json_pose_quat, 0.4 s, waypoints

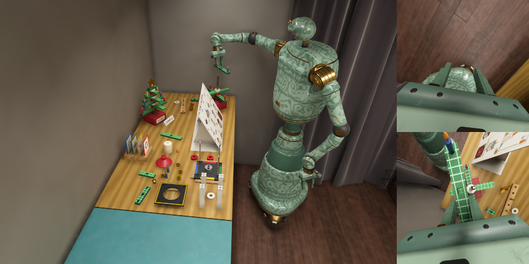R 383 -540 1116, -9 34 -94, 97 26 0, 28. L 25 339 578, -5 19 -98, 100 2 -5, 54. Base. Camera 1061 1495 1954, -20 -80 -56, -97 24 0
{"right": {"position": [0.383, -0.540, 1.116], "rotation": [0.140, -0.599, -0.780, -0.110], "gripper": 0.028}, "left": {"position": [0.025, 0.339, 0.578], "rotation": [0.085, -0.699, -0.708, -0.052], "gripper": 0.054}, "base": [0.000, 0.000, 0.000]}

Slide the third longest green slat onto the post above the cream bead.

{"right": {"position": [0.383, -0.540, 1.103], "rotation": [0.138, -0.598, -0.782, -0.111], "gripper": 0.000}}
